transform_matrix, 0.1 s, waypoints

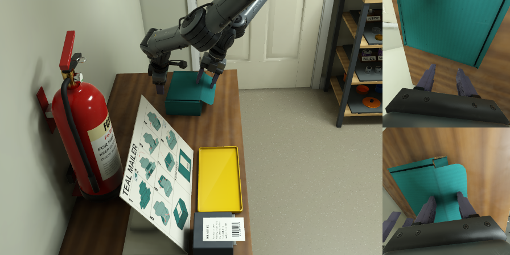R 351 -57 75, 37 10 -92, -93 -3 -37, 52. L 514 20 104, 14 -34 -93, -2 94 -34, 51. Base. Camera 99 1301 1025, 18 -74 -65, -98 -18 -7
right matrix: 0.069 -0.927 0.368 0.351 -0.994 -0.034 0.101 -0.057 -0.081 -0.373 -0.924 0.075; gripper: 0.052
left matrix: -0.990 -0.023 0.140 0.514 -0.069 0.939 -0.336 0.020 -0.124 -0.343 -0.931 0.104; gripper: 0.051
base: 0.000 0.000 0.000

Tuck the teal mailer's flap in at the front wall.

right matrix: 0.080 -0.870 0.487 0.349 -0.993 -0.028 0.114 -0.057 -0.086 -0.493 -0.866 0.069; gripper: 0.064
left matrix: -0.994 -0.013 0.107 0.527 -0.048 0.941 -0.336 0.002 -0.096 -0.339 -0.936 0.074; gripper: 0.080
